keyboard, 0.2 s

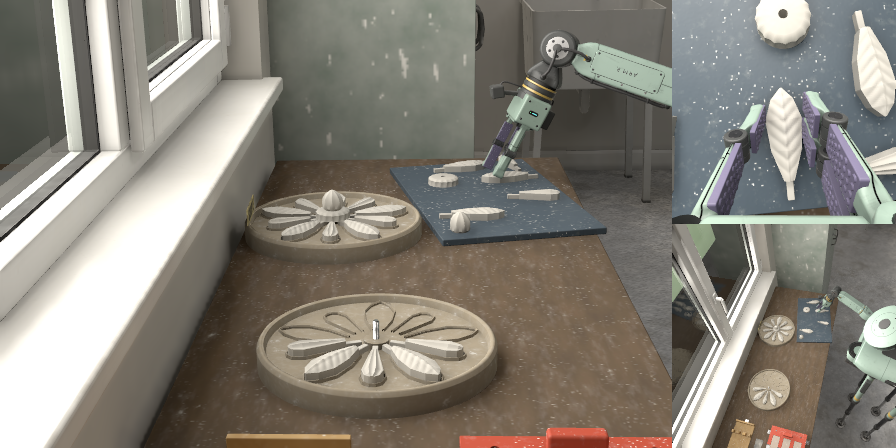R 297 539 1966, -45 89 -2, -4 0 100, 34. Base. Camera 582, -1 31 95, 100 3 0

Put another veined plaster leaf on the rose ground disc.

> a3 r17 s7 i2 e1 l1 x10
